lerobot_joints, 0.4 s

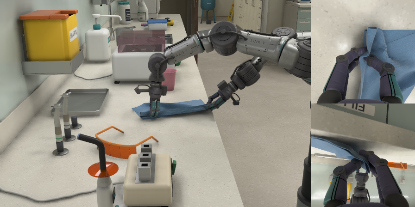R joints 90 -23 67 74 -140 -40 -24, 315 247 22, 47 63 -62, -87 47 -18, 0, tips 0 -1 94, 8 -1 98, -8 0 98. L joints 106 14 -41 51 38 -58 107, 413 412 16, 6 11 -99, 88 -47 0, 0, tips 0 4 95, 8 0 96, -8 0 96. Torso joints 338. Camera -462 1223 474, 69 -65 -33, -69 -72 -2
{"right_j1.pos": 90.1, "right_j2.pos": -23.0, "right_j3.pos": 66.9, "right_j4.pos": 74.5, "right_j5.pos": -139.8, "right_j6.pos": -39.5, "right_j7.pos": -24.2, "right_grip.pos": 0, "right_thumb_x.pos": 0.0, "right_thumb_y.pos": -1.2, "right_thumb_z.pos": 94.3, "right_index_x.pos": 7.6, "right_index_y.pos": -0.5, "right_index_z.pos": 97.5, "right_middle_x.pos": -7.6, "right_middle_y.pos": 0.1, "right_middle_z.pos": 97.9, "left_j1.pos": 106.0, "left_j2.pos": 13.7, "left_j3.pos": -41.0, "left_j4.pos": 51.2, "left_j5.pos": 38.1, "left_j6.pos": -57.8, "left_j7.pos": 107.1, "left_grip.pos": 0, "left_thumb_x.pos": 0.0, "left_thumb_y.pos": 3.5, "left_thumb_z.pos": 94.6, "left_index_x.pos": 7.6, "left_index_y.pos": -0.2, "left_index_z.pos": 96.0, "left_middle_x.pos": -7.6, "left_middle_y.pos": -0.2, "left_middle_z.pos": 96.0, "t1.pos": 337.8}

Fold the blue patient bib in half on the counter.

{"right_j1.pos": 100.6, "right_j2.pos": -19.0, "right_j3.pos": 73.8, "right_j4.pos": 77.7, "right_j5.pos": -121.5, "right_j6.pos": -38.9, "right_j7.pos": -33.7, "right_grip.pos": 0, "right_thumb_x.pos": 0.0, "right_thumb_y.pos": 25.6, "right_thumb_z.pos": 68.2, "right_index_x.pos": 7.6, "right_index_y.pos": -27.9, "right_index_z.pos": 74.5, "right_middle_x.pos": -7.6, "right_middle_y.pos": -27.5, "right_middle_z.pos": 74.3, "left_j1.pos": 114.0, "left_j2.pos": 11.7, "left_j3.pos": -44.4, "left_j4.pos": 51.5, "left_j5.pos": 35.4, "left_j6.pos": -64.1, "left_j7.pos": 108.5, "left_grip.pos": 0, "left_thumb_x.pos": 0.0, "left_thumb_y.pos": -24.3, "left_thumb_z.pos": 69.6, "left_index_x.pos": 7.6, "left_index_y.pos": 23.7, "left_index_z.pos": 77.1, "left_middle_x.pos": -7.6, "left_middle_y.pos": 23.9, "left_middle_z.pos": 77.0, "t1.pos": 337.0}
